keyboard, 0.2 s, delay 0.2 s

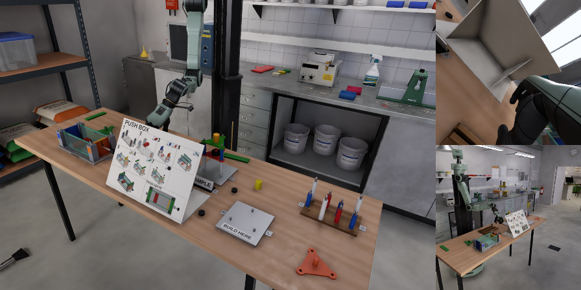R -281 624 1152, -25 96 11, -51 -4 -86, 33, tips 21 19 137, 22 89 132, 8 52 89, -13 49 80. Base. Camera 734, 1 49 87, 100 -2 0

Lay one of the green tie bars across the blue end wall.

> d46 f2 w4 k1 q1 l2 x8 index 0 -1 0
